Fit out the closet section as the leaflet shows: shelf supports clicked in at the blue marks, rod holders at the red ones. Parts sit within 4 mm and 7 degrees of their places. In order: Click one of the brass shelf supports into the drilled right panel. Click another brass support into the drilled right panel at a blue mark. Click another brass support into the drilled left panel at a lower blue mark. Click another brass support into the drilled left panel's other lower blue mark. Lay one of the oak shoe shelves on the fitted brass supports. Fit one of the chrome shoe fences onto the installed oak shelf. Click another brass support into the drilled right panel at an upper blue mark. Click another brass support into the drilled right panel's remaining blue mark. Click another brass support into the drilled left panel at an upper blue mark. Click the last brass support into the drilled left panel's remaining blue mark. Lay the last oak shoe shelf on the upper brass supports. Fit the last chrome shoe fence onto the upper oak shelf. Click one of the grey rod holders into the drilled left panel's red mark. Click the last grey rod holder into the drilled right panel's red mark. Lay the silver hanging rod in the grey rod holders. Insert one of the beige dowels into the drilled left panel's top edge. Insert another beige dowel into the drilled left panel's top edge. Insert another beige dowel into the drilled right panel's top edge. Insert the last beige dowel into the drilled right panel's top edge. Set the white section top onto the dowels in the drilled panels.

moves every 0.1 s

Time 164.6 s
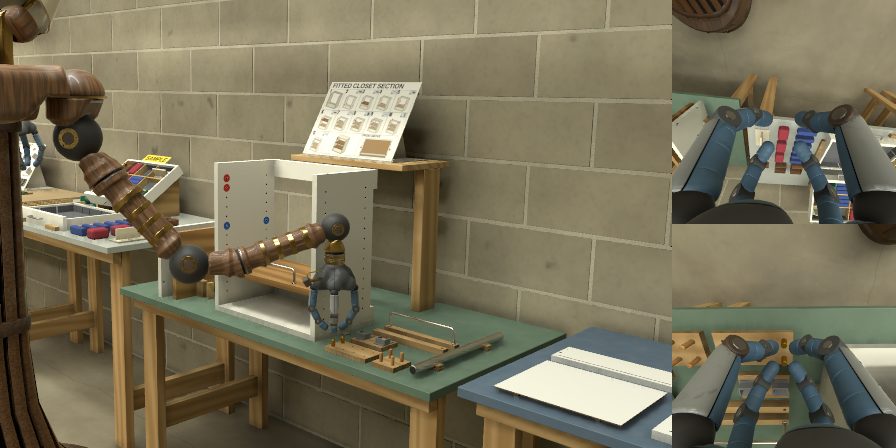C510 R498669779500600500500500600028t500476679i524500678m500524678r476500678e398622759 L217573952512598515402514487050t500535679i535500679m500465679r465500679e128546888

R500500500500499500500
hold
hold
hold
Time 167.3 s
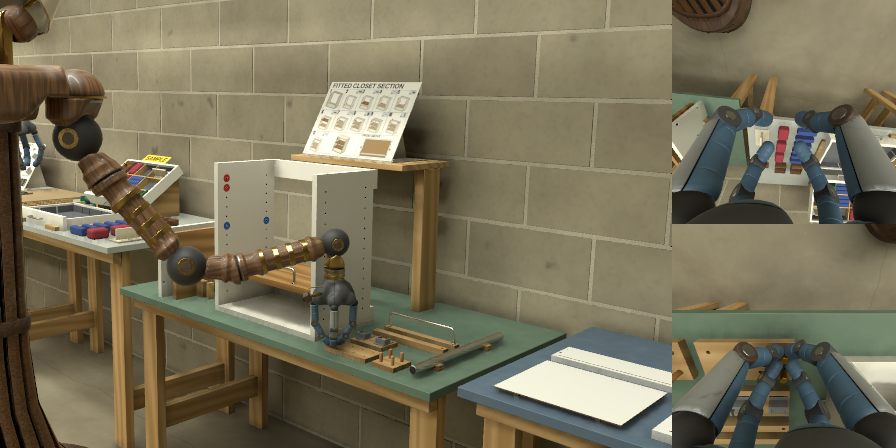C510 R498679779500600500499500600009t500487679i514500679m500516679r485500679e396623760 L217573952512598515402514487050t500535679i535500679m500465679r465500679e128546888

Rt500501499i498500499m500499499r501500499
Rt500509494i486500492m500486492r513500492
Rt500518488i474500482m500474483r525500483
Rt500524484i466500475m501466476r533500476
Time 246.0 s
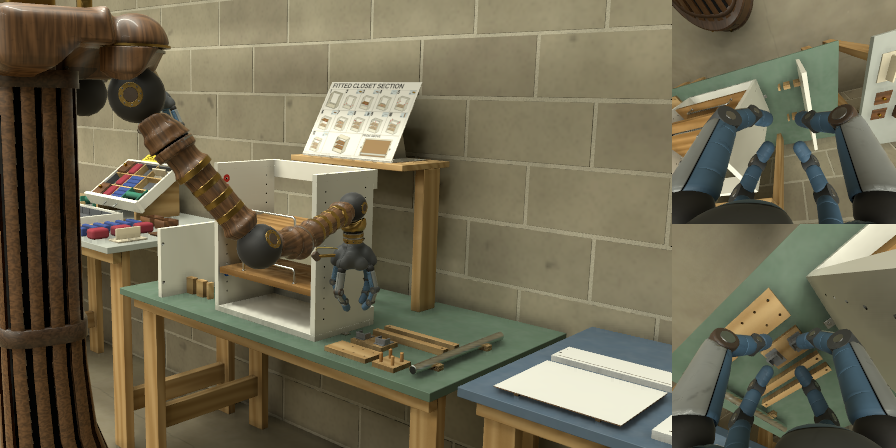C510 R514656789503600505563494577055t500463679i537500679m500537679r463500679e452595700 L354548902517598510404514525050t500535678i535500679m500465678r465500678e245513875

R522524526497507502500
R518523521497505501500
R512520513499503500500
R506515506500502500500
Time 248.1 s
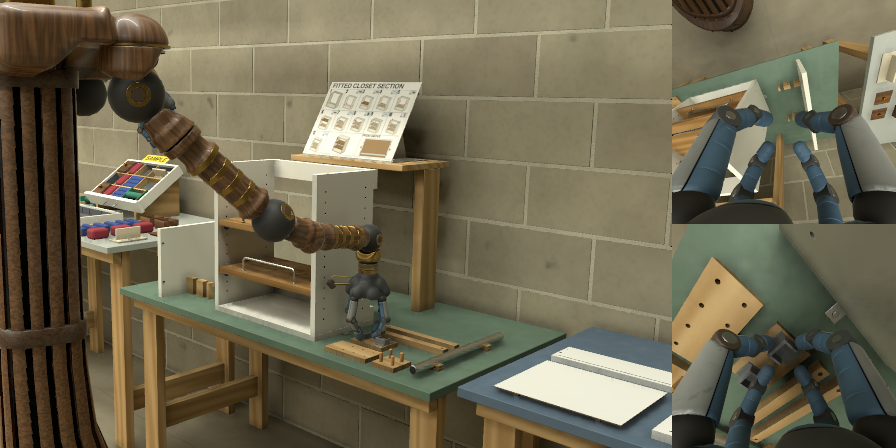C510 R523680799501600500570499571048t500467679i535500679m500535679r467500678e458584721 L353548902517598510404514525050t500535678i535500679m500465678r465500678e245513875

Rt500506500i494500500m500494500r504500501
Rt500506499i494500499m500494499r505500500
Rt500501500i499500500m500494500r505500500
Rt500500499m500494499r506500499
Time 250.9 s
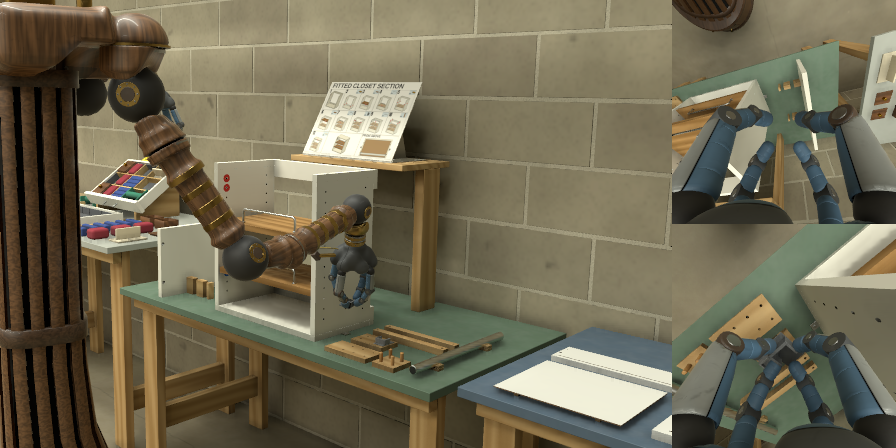C510 R509649784498596529557477579033t500472678i530500678m500524679r481500678e440604689 L353548902517598510404514525050t500535678i535500679m500465678r465500678e245513875

R456464479519489501500e452526479
R451466489519489500500e448523489
R447469498518489498500m502462473
R445472506517490497500
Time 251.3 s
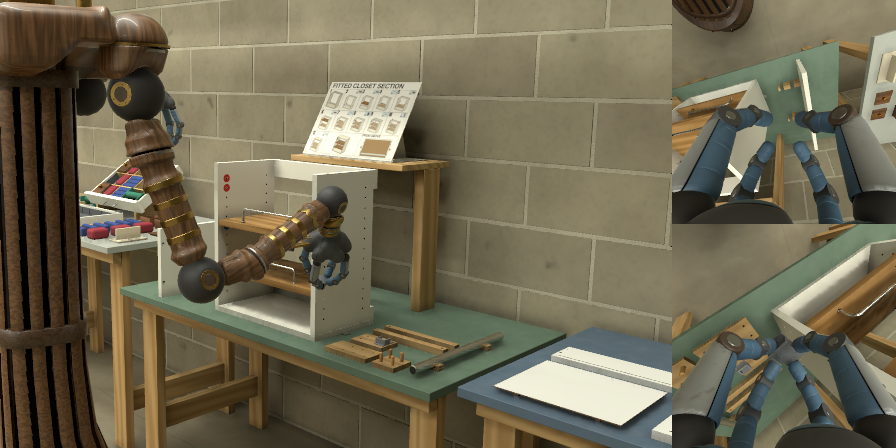C510 R487633780494584555543453577033t500471678i530500678m500524679r481500678e415615685 L353548902517598510404514525050t500535678i535500679m500465678r465500678e245513875

R445474512516491497500
R445476516515492497500
R447477521515492497500
R449476524514491497500
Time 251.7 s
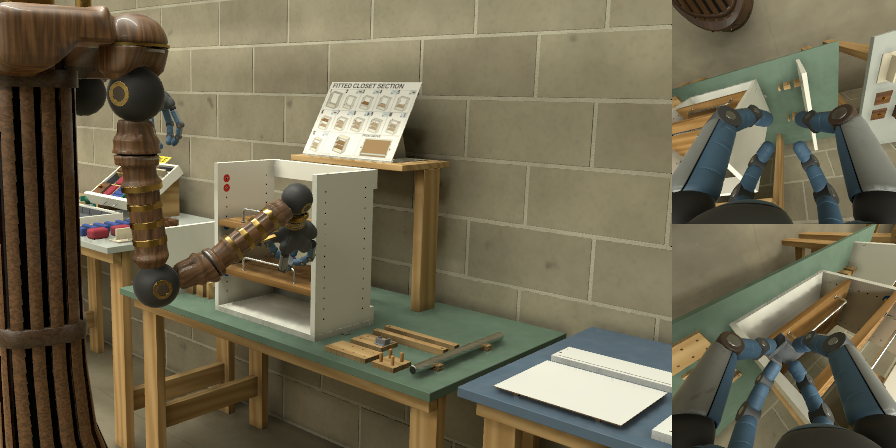C510 R466623786491571570532435569033t500471678i530500678m500524679r481500678e388620695 L353548902517598510404514525050t500535678i535500679m500465678r465500678e245513875

R452474527513490497500
R455472530512490497500
R459471533511490498500m503461472r531501478e491500505
R462469536511489499500e507501500
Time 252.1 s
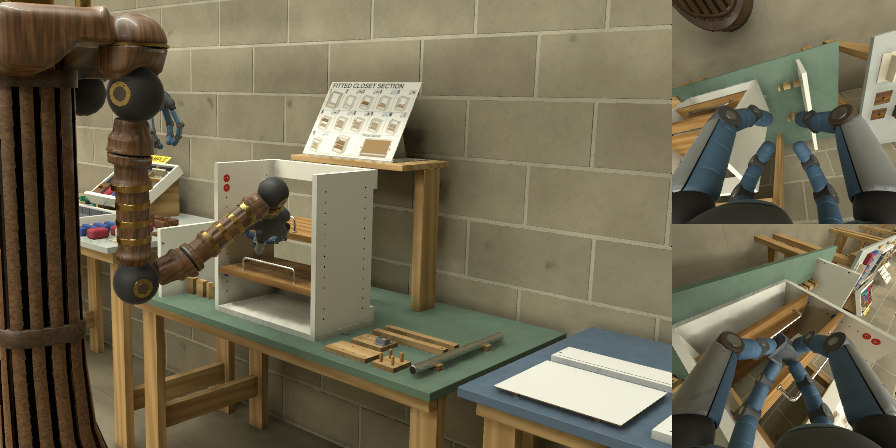C510 R443608803483556581517421558033t500471678i530500678m500524679r481500678e377620699 L353548902517598510404514525050t500535678i535500679m500465678r465500678e245513875

R467469537510489499500
R470469537509489500500
R474470535508490500500
R479473532506491500500
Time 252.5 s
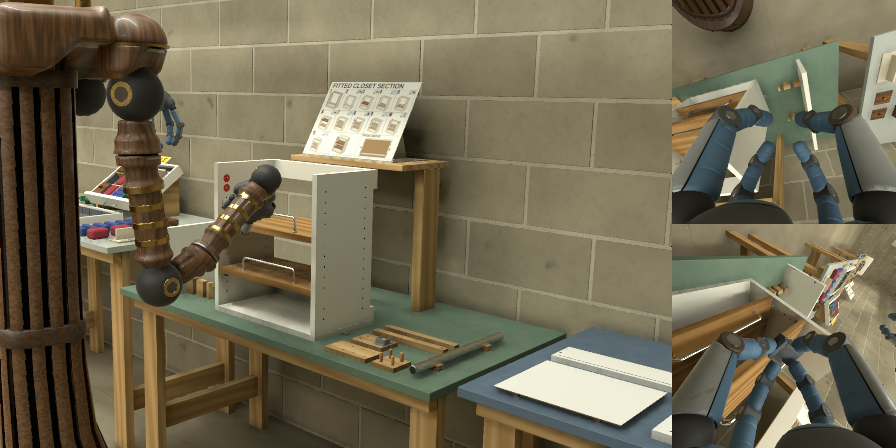C510 R429595820470546583507414551033t500471678i530500678m500524679r481500678e395620694 L354548902517598510404514525050t500535678i535500679m500465678r465500678e245513875

R482475531506491501500
R483474533506491501500
R483472536507491501500
R482471539508490501500
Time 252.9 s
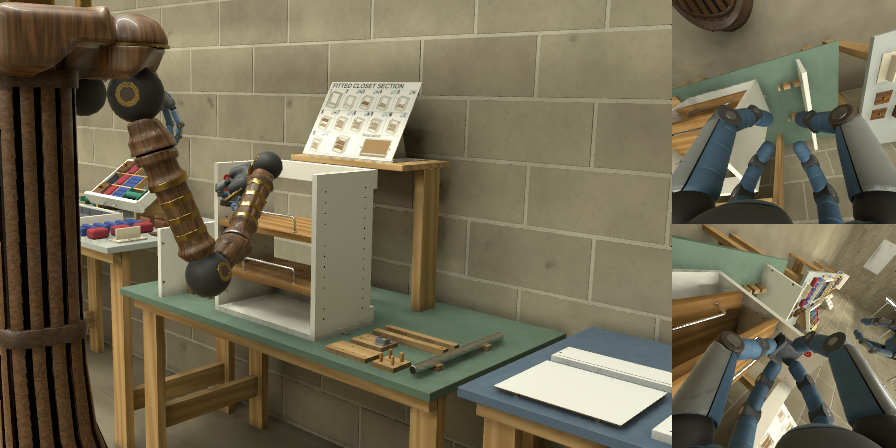C510 R421583836458540581501411545033t500471678i530500678m500524679r481500678e424612696 L354548902517598510404514525050t500535678i535500679m500465678r465500678e245513875

R483470544509488501500t500522488m503460471
R486471549512486501500
R494478552515485503500
R503486551517485504500
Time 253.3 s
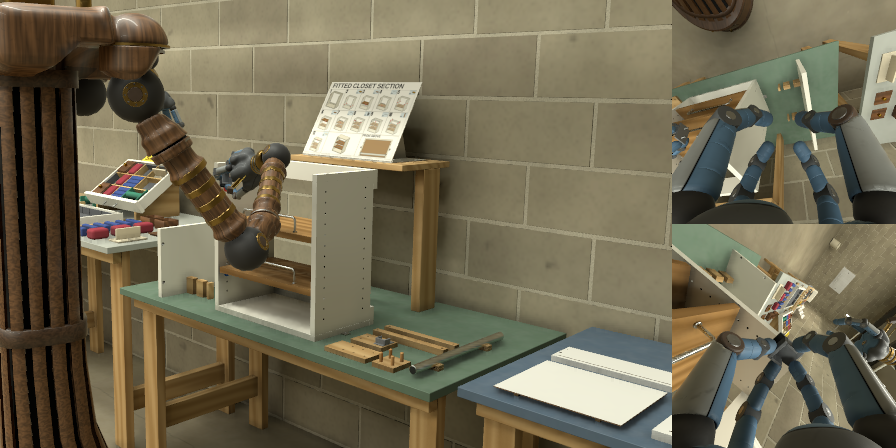C510 R414571858439527575494405530033t500471678i530500678m500524679r481500678e444599712 L353548902517598510404514525050t500535678i535500679m500465678r465500678e245513875

R514498542518487505500
R520508532518489505500
R514512524514493504500
R503513518508497503500
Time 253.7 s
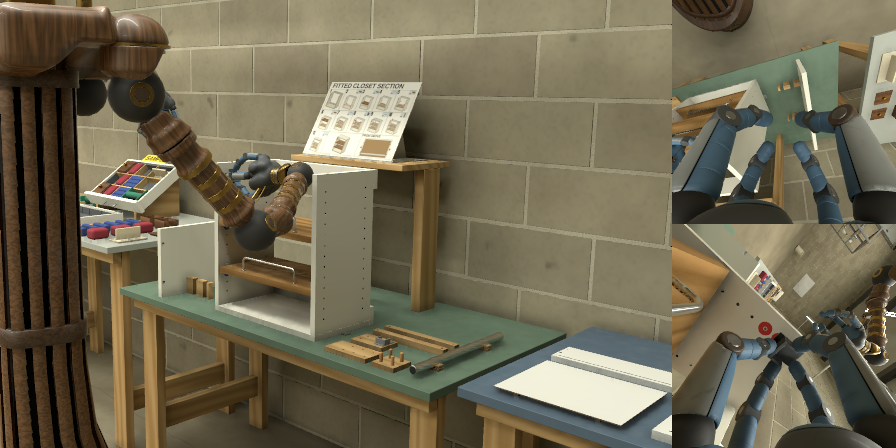C510 R419573873425506566497400505033t500471678i530500678m500524679r481500678e446592728 L354548903517598510404514525050t500535678i535500679m500465678r465500678e245513875

R497509510504500501500i467500481m503460470r531500479
R498503503
hold
hold
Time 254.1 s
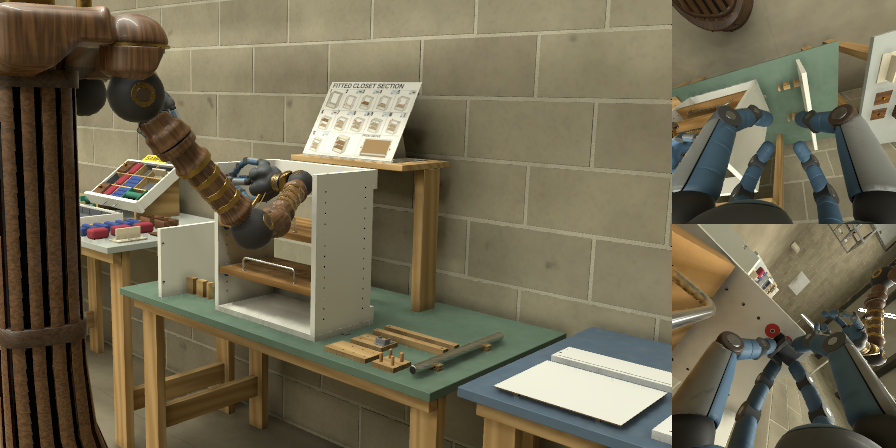C510 R419576876425503566497400502033t500471678i530500678m500524679r481499678e444592731 L353548902517598510404514525050t500535678i535500679m500465678r465500678e245513875

R500499499
hold
hold
Rm504459469r530501479
hold
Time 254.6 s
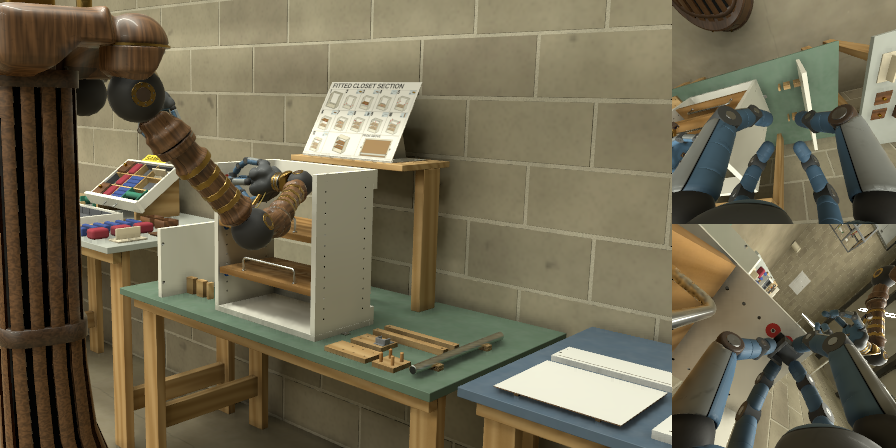C510 R419576877425503566497400502033t500471678i530500678m500524679r481499678e444592731 L353548902517598510404514525050t500535678i535500679m500465678r465500678e245513875

R499498498
hold
R499499498
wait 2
R496503501501500501500
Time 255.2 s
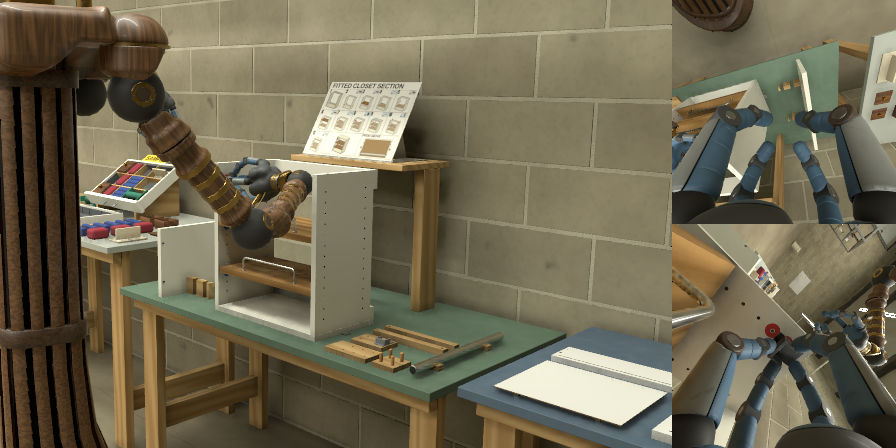C510 R419576877425503566497400502033t500471678i530499678m500524679r481499678e444592731 L353548902517598510404514525050t500535678i535500679m500465678r465500678e245513875

R493506504502500502500
R492507505503500503500
R494507504e496500505
R496504502501500501500e499498503
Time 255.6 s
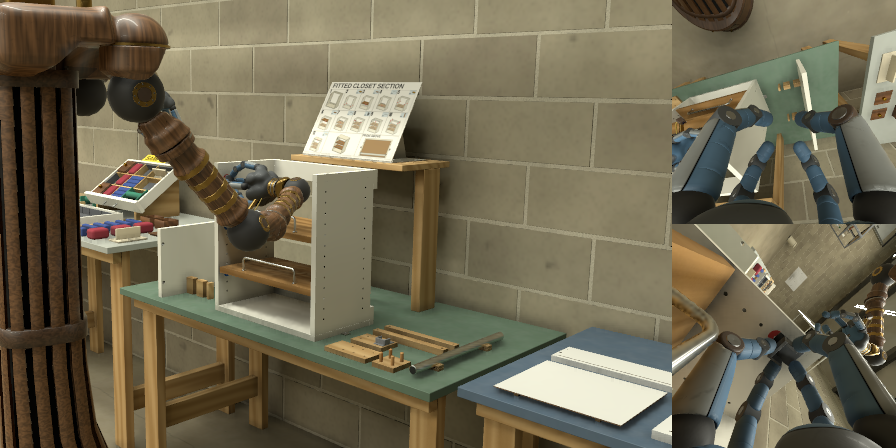C510 R416579879425499566501400499033t500471678i530499678m500524679r481499678e441593732 L353548903517598510404514525050t500535678i535500679m500465678r465500678e245513875

hold
hold
Ri467501481m504458468r529501480
hold
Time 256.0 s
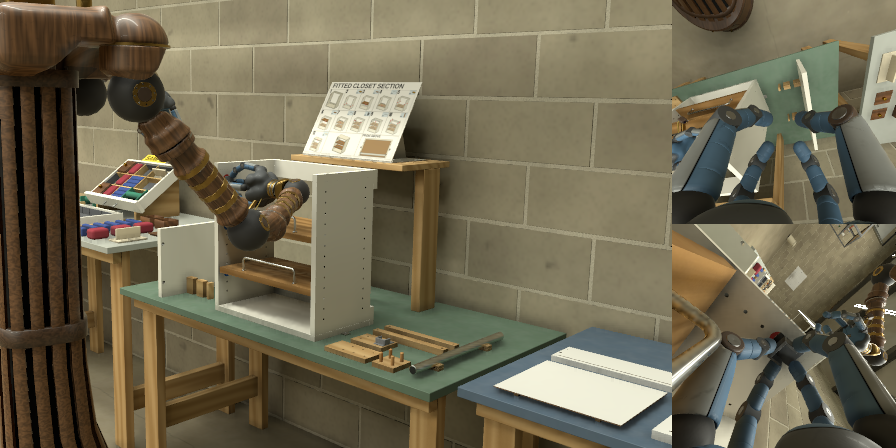C510 R416579880425498566501400499033t500471678i530500678m500524679r481499678e441593733 L354548902517598510404514525050t500535678i535500679m500465678r465500678e245513875

R498499500
R496498501
R496498502
R496499502
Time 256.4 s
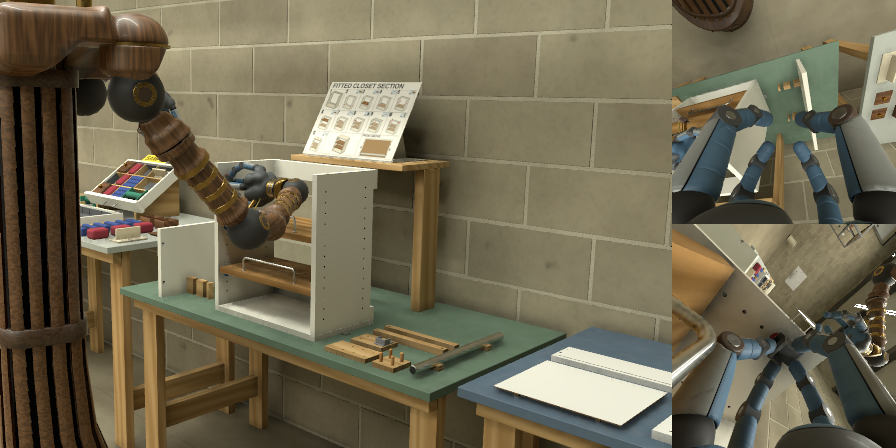C510 R415579881425498566501400499033t500471678i530500678m500524679r481499678e441592733 L354548902517598510404514525050t500535678i535500679m500465678r465500678e245513875

R495499502
R494499503
R493499504
R492499504
